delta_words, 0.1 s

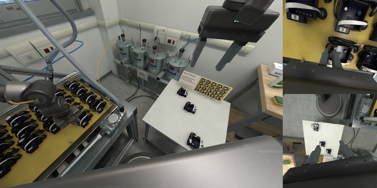R 189 159 240, 0 100 0, -96 0 27, 62. L -390 560 225, -7 100 5, 57 0 82, 14. Base. Head -9 51. Camera 1466, 0 78 63, 100 0 0

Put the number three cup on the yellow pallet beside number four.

R right 0 L right 1 up 30 tipaway 0 B500500500 E499500
